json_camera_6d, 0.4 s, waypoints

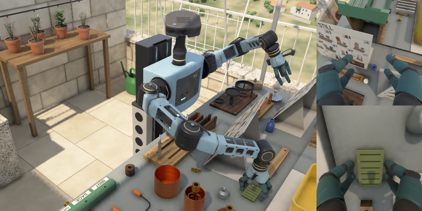R 406 363 1322, -3 85 53, -77 -35 53, 70, tips 19 -43 131, 19 43 131, -19 43 131, -19 -43 131. L 641 -142 1563, 50 81 30, -38 52 -77, 72, tips 19 44 131, 19 -44 131, -19 -44 131, -19 44 131. Base. Camera 1008, 3 -85 -53
{"right": {"position": [0.406, 0.363, 1.322], "rotation": [-0.632, 0.393, -0.668, -0.775, -0.352, 0.525], "gripper": 0.070, "thumb": [0.019, -0.043, 0.131], "index": [0.019, 0.043, 0.131], "middle": [-0.019, 0.043, 0.131], "ring": [-0.019, -0.043, 0.131]}, "left": {"position": [0.641, -0.142, 1.563], "rotation": [0.778, -0.273, -0.566, -0.376, 0.520, -0.767], "gripper": 0.072, "thumb": [0.019, 0.044, 0.131], "index": [0.019, -0.044, 0.131], "middle": [-0.019, -0.044, 0.131], "ring": [-0.019, 0.044, 0.131]}, "base": [0.000, 0.000, 0.000]}

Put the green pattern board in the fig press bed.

{"right": {"position": [0.406, 0.366, 1.323], "rotation": [-0.631, 0.394, -0.668, -0.775, -0.355, 0.523], "gripper": 0.036, "thumb": [0.019, -0.012, 0.124], "index": [0.019, -0.002, 0.117], "middle": [-0.019, -0.001, 0.118], "ring": [-0.019, 0.002, 0.117]}, "left": {"position": [0.641, -0.142, 1.563], "rotation": [0.778, -0.272, -0.566, -0.376, 0.521, -0.767], "gripper": 0.073, "thumb": [0.019, 0.045, 0.131], "index": [0.019, -0.044, 0.131], "middle": [-0.019, -0.044, 0.131], "ring": [-0.019, 0.044, 0.131]}, "base": [0.000, 0.000, 0.000]}
